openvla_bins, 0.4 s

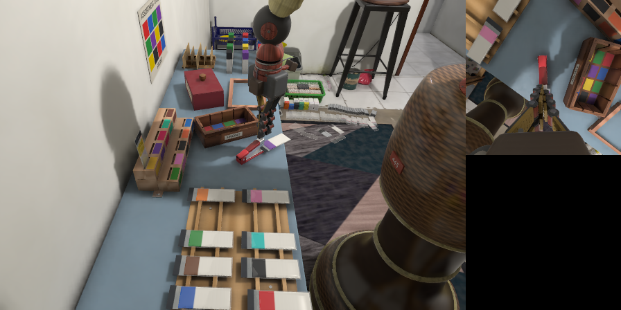R 84 -70 818, 0 76 65, -64 -50 58, 0. Camera 553, 0 -76 -65

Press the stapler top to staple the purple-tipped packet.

132 135 138 128 128 128 1
